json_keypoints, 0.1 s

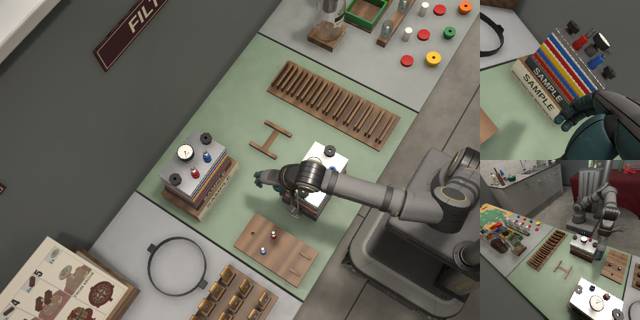R 485 327 949, -2 -1 -100, 100 10 -2, 49, tips 12 9 104, 18 70 106, 4 70 105. Base. Camera 220 682 2215, 28 -28 -92, -83 -56 -8
{"arm": {"points": [487.0, 327.9, 1069.2, 450.5, 323.5, 949.8, 519.4, 330.1, 948.6], "thumb": [12.1, 8.6, 104.3], "index": [17.9, 70.3, 105.5], "middle": [3.9, 70.5, 105.4]}, "base": [0.0, 0.0, 0.000]}

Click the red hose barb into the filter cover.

{"arm": {"points": [457.5, 382.9, 1033.7, 430.8, 359.4, 913.9, 483.6, 404.6, 913.4], "thumb": [11.6, 7.7, 104.1], "index": [17.8, 70.2, 105.6], "middle": [3.9, 70.3, 105.4]}, "base": [0.1, 0.2, 0.000]}
